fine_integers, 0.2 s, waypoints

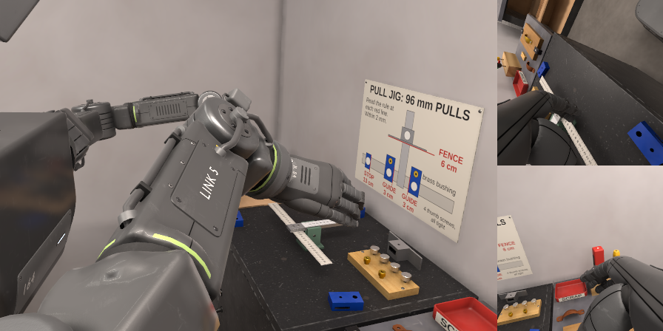R 493 -36 340, 20 72 -66, 97 -25 3, 81, tips 13 -10 103, 18 89 104, 3 90 105, -11 90 102, -24 88 86. L 413 540 157, 29 38 -88, -30 91 30, 81, tips 13 11 103, 20 -89 104, 5 -90 105, -9 -34 56, -18 -33 50. Base. Camera 368 -547 561, 7 94 -33, 100 -6 2
49269,-3625,34031,-19584,-15447,-9078,8060,1252,-1034,10329,1776,8898,10428,330,8962,10528,-1055,8989,10218,-2364,8785,8576,41346,53955,15705,-3461,27247,4998,8060,1267,1061,10321,1987,-8893,10430,528,-8951,10525,-853,-3368,5562,-1760,-3316,5025,0,0,0

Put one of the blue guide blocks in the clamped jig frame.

49275,-3614,34025,-19576,-15446,-9093,8060,1252,-1034,10329,1776,8898,10428,330,8962,10528,-1056,8989,10218,-2364,8785,8576,39967,55757,14630,-1957,26833,5242,8060,1264,1032,10331,1992,-8897,10429,482,-8953,10525,-860,-3391,5540,-1769,-3266,5038,0,1,0
